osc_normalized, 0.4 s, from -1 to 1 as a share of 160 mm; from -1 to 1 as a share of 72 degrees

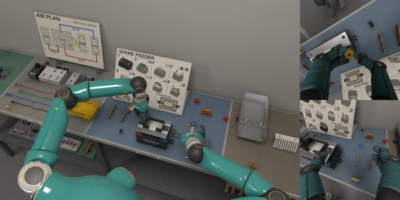R 489 -193 1042, 76 30 -57, 36 -93 0, 113, tips 0 -66 145, 12 64 147, -12 64 146. L 507 42 1010, -1 0 -100, 49 87 -1, 14, tips 0 17 145, 12 -14 147, -12 -15 147. Base. Camera -178 -278 2054, 59 23 -77, 33 -94 -3

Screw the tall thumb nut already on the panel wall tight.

[0.000, 0.000, 0.000, 0.000, 0.000, 0.000, -0.79, 0.000, 0.000, 0.000, 0.000, 0.000, 0.000, 0.000, 0.000, 0.000, 0.005, -0.008, -0.001, -0.003, -0.001, -0.627, 1.00, 0.000, -0.041, -0.033, 0.000, 0.035, -0.023, 0.000, 0.033, -0.019, 0.000, 0.000, 0.000]
